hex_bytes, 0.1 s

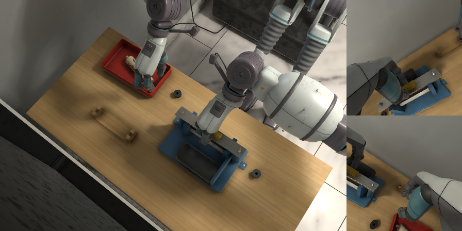R -125 970 535, 0 100 0, -61 -1 -79, 36, tips 22 31 153, 30 86 154, 6 88 155. L 46 1003 372, -1 100 1, 61 0 80, 14, tips 21 -39 153, 28 -73 155, 6 -73 154. Base. Camera 1142, -6 92 38, 100 7 0

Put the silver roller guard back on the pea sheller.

8097EE801800800800AEE8008008008008008008007F27F18007FF7E9800800800DBB7FF82580380A7DC8028007E37FF800800800
